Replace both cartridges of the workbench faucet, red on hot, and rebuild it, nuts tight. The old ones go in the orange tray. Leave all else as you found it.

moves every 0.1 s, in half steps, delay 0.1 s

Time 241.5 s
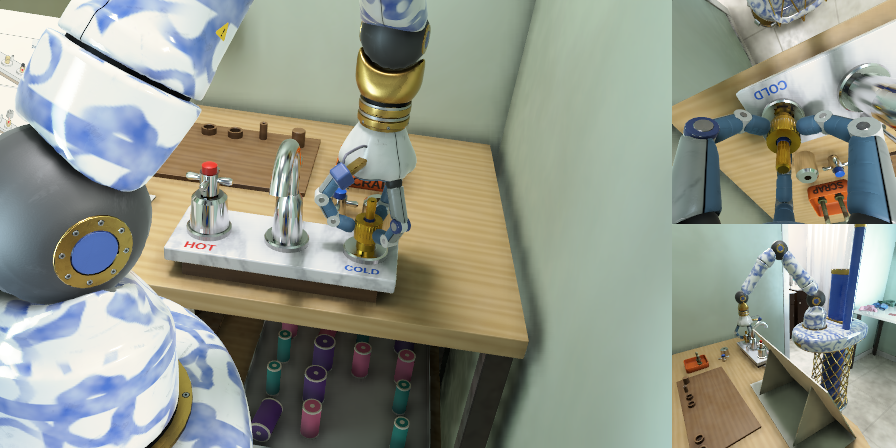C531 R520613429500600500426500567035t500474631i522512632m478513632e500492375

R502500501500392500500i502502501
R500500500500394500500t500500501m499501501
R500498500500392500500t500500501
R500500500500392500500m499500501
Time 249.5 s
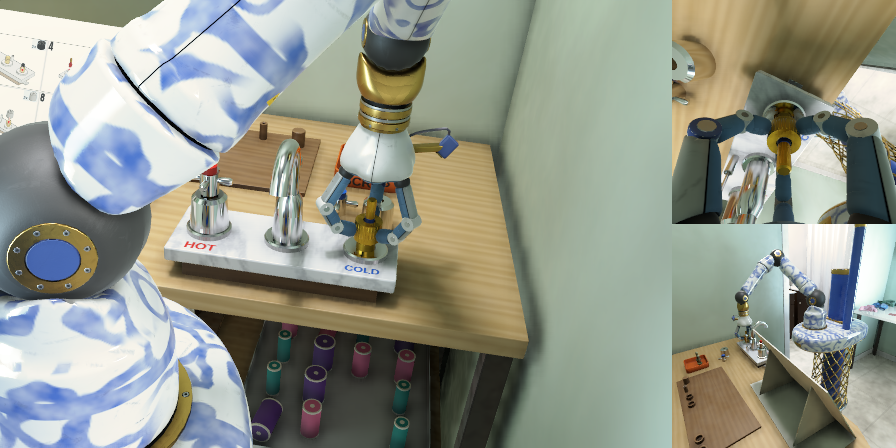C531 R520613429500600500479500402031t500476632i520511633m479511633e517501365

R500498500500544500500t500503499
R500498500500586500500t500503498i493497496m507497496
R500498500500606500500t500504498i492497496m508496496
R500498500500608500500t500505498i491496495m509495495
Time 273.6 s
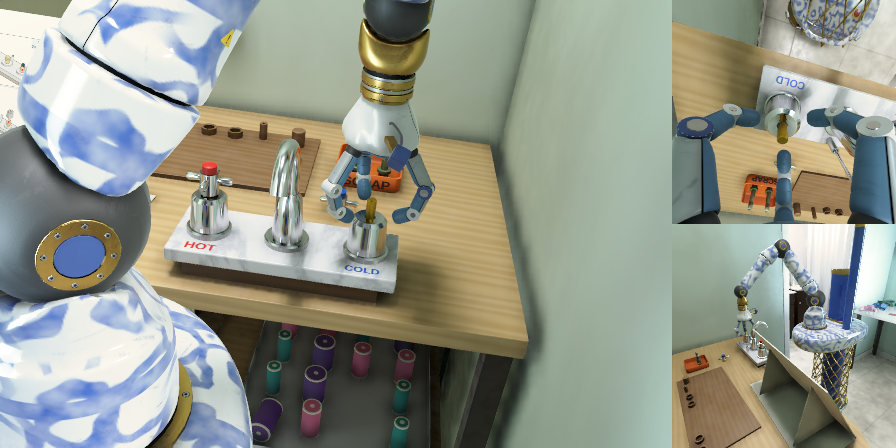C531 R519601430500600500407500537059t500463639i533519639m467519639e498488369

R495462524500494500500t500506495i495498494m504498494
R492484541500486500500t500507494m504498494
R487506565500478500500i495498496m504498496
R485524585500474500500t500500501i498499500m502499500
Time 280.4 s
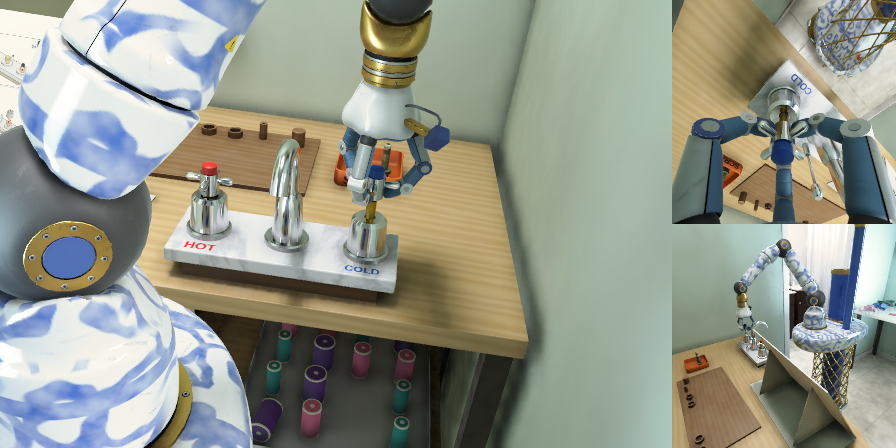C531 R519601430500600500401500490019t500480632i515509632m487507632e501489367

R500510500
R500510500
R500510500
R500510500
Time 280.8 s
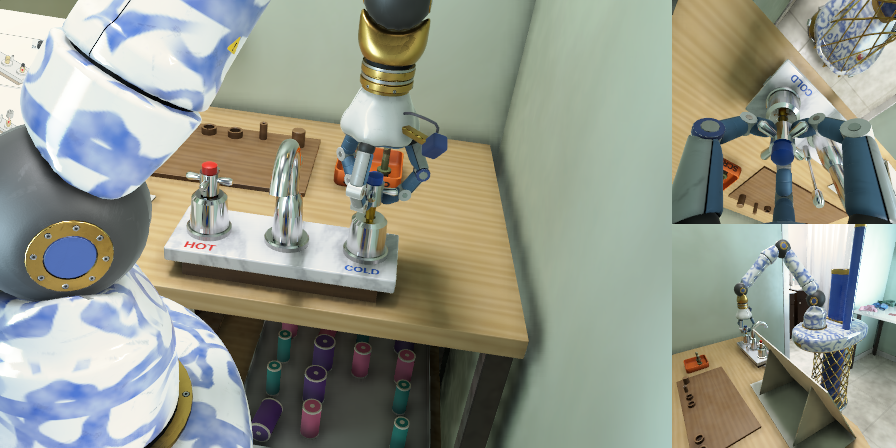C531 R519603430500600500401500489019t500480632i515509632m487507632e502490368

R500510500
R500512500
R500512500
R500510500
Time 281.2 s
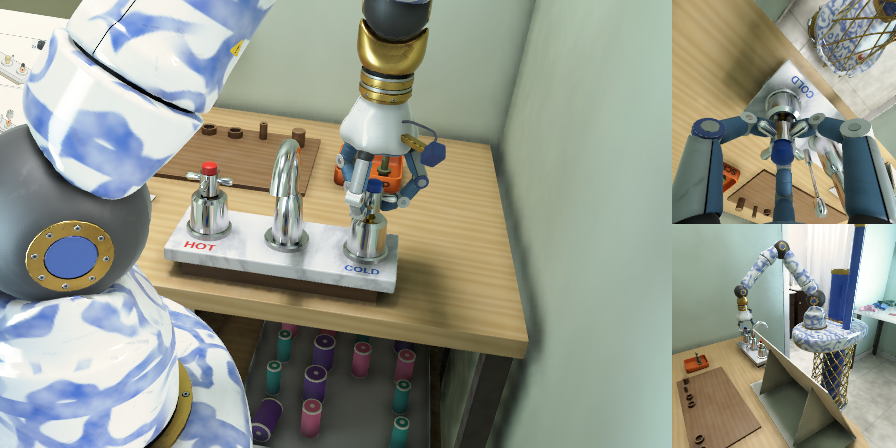C531 R519606430500600500401500490019t500480632i515509632m487507632e503491369

R500510500
R500510500
R500506500
hold
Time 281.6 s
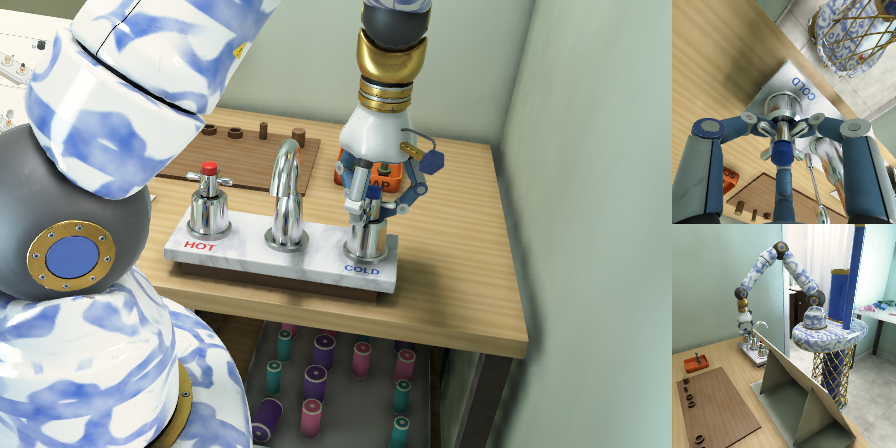C531 R519607430500600500401500490018t500480632i515509632m487507632e504492369

hold
R500500500
hold
hold
hold
R500500500
hold
Ri493495495m505496497
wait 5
Ri494495496m505497497
R500504500t500502499i497498498m503499499
R500506500t500499500i499500500m501500500
Ri501500500m499500500
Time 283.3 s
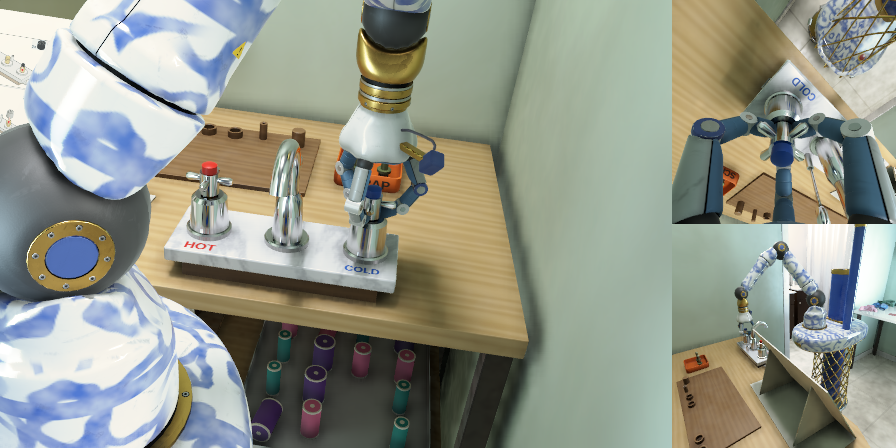C531 R519608430500600500401500490020t500479632i515509632m487507632e504492369

Rt500498500i501501500m498501500
Rt500498500i502501500m498501500
Rt500496500i503502500m497502500
Rt500490500i509505500m488507500
Rt500488502i512507501m485509500
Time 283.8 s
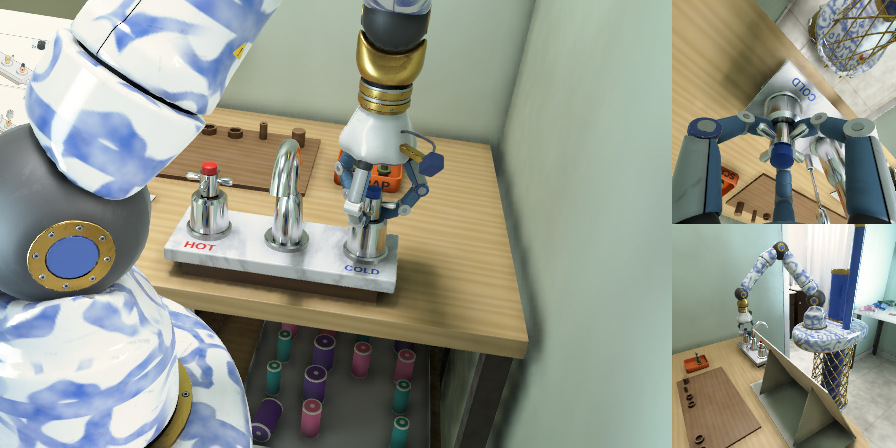C531 R519608430500600500401500490029t500475632i519511631m483510632e504492370

Rt500490501i511506501m487508500
R498500501t500499501i505503501m496503501
R496498507t500503499i499500500m501500500
R492492514i498499500
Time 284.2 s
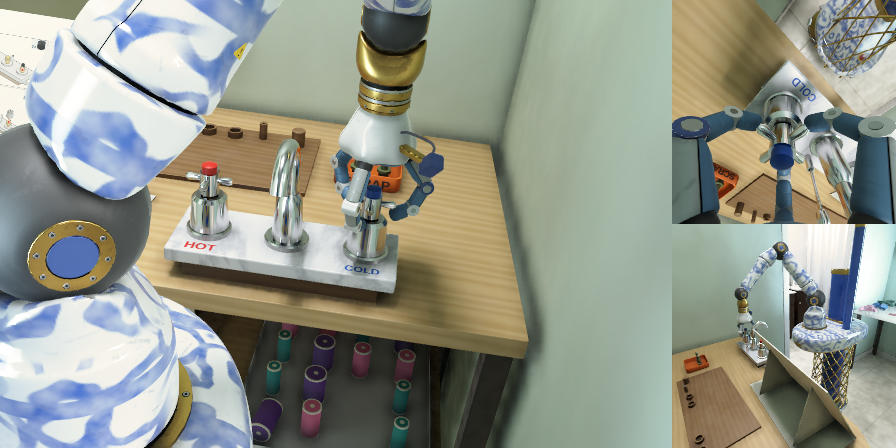C531 R519608430500600500401500490050t500467633i528516633m472516632e504492370

R495476511t500502500m502499500
R496456505t500497503i503502504m497502504
R500430500t500493508i509505511m492505511
R500410500t500486513i513507513m487507513
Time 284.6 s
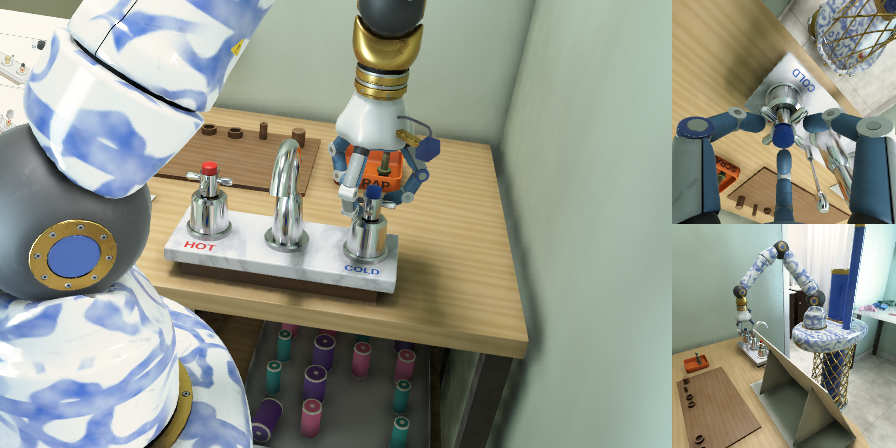C531 R518601432500600500401500490050t500467634i529517635m471517635e500489367

R500404500t500483510i514508509m485508509
R498408499t500481505i514508504m485508504
R497422495t500482501i515509501m485509501
R496438493t500482500i515509500m485509500
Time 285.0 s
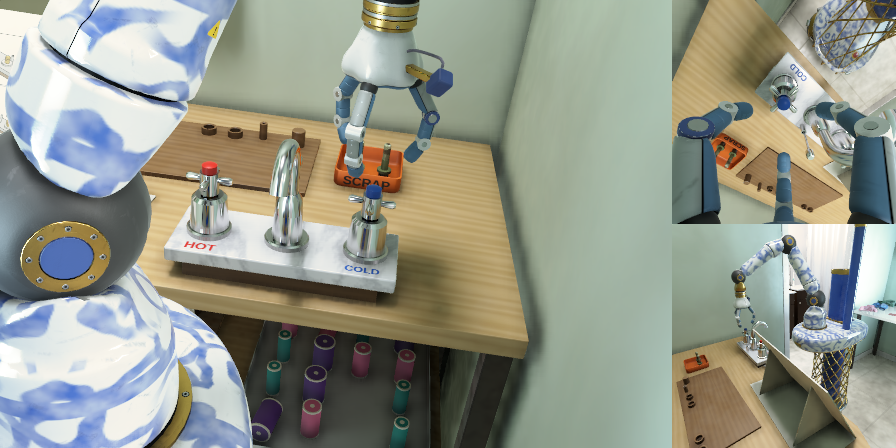C531 R518581432501600501401501490091t500446647i546527647m454527646e493483361

R493454488498510501500m490506500
R491462483498524501500t500494500
R484462470500542500500
R476458455500556500500
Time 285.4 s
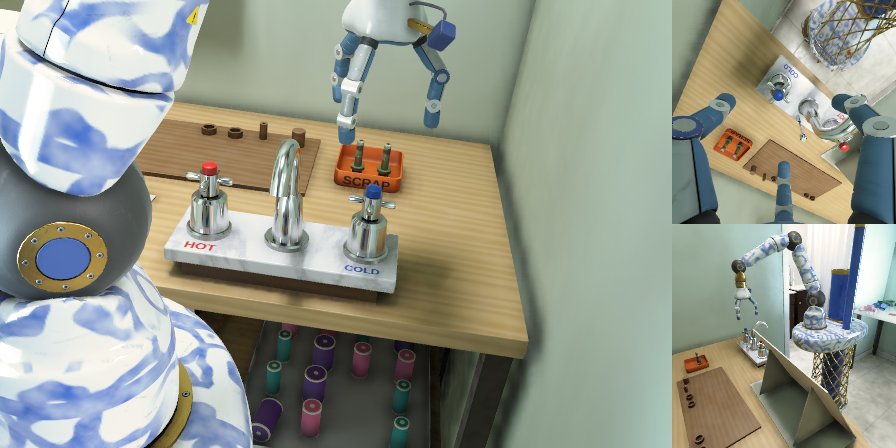C531 R516571428500600500400500502119t500432647i558534646m442534646e485479357

R472458448499562502500
R474460448499560502500
R476466455499550502500
R481472465498540501500
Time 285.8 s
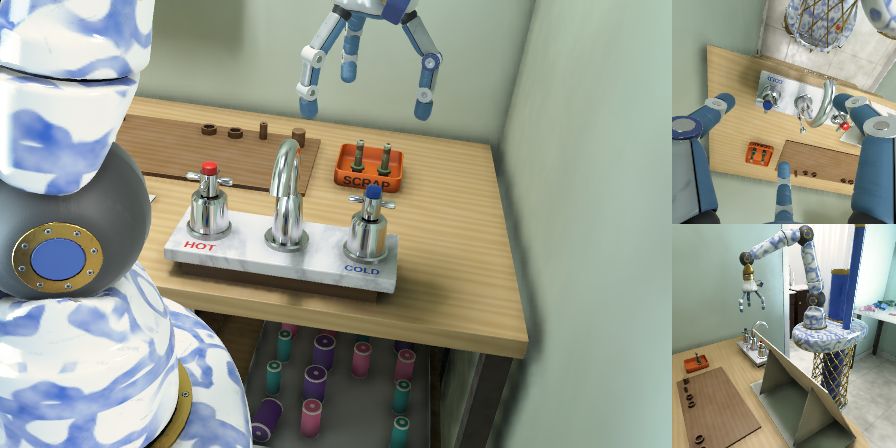C531 R510562418500600501410500544119t500432647i558534646m442534646e469474350

R488480478498528501500
R494488486498516499500
R496496493500508500500
hold
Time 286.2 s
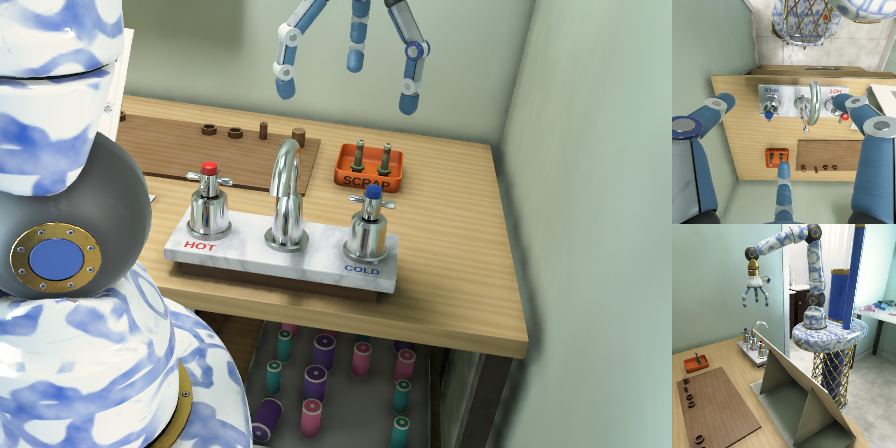C531 R507559413500600500420500561119t500432647i558534646m442534646e464474348

hold
hold
hold
hold
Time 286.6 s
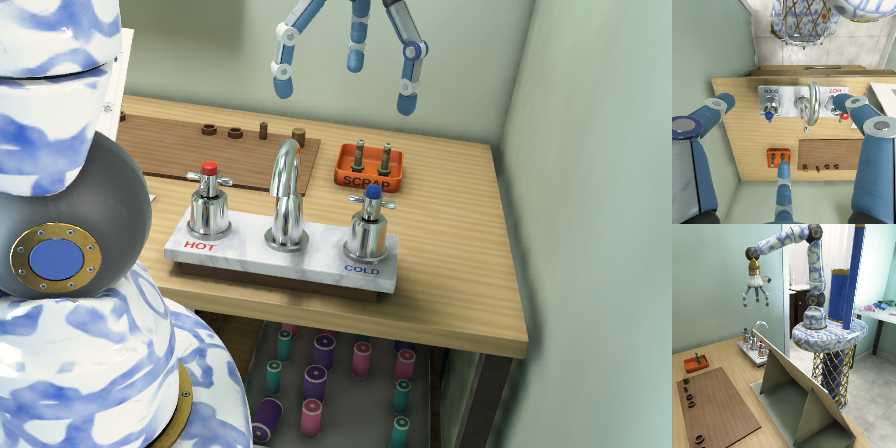C531 R508559413500600500420500561119t500432647i558534646m442534646e464474348

hold
hold
hold
hold
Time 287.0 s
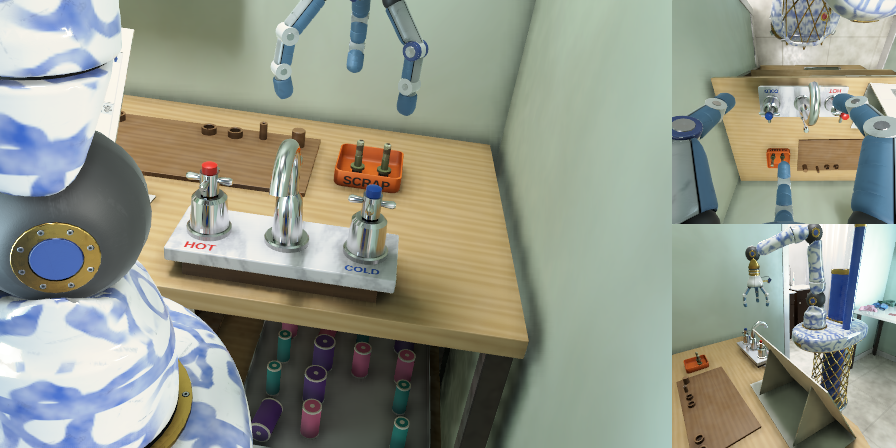C531 R508559413500600500420500560119t500432647i558534646m442534646e464474348

hold
hold
hold
hold
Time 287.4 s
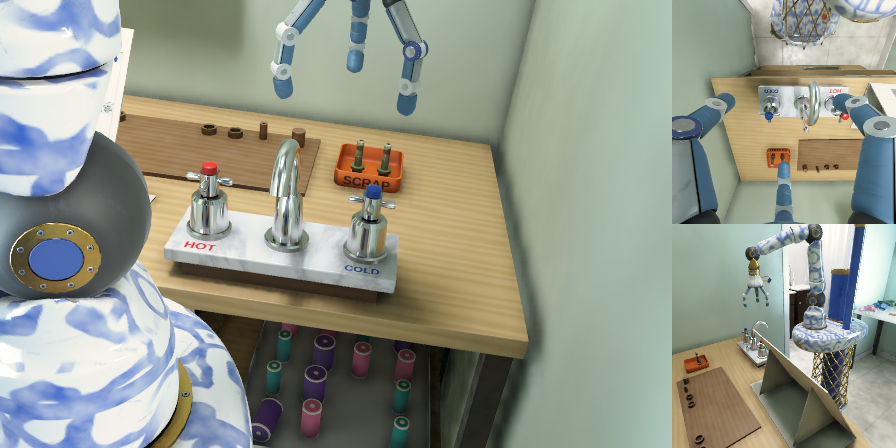C531 R508559413500600500420500560119t500432647i558534646m442534646e464474348

done
